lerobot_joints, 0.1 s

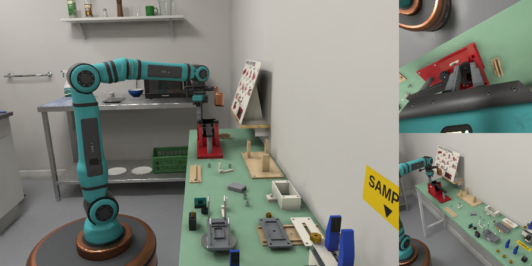R joints -39 -5 102 0 83 42, 481 345 145, 0 0 -100, 4 100 0, 23. Camera 761 -1205 490, -17 95 -26, 98 17 -3
{"j1.pos": -39.3, "j2.pos": -5.2, "j3.pos": 101.6, "j4.pos": 0.2, "j5.pos": 83.4, "j6.pos": 41.9, "grip.pos": 21}

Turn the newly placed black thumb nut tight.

{"j1.pos": -39.3, "j2.pos": -5.2, "j3.pos": 101.6, "j4.pos": 0.1, "j5.pos": 83.4, "j6.pos": 77.9, "grip.pos": 0}
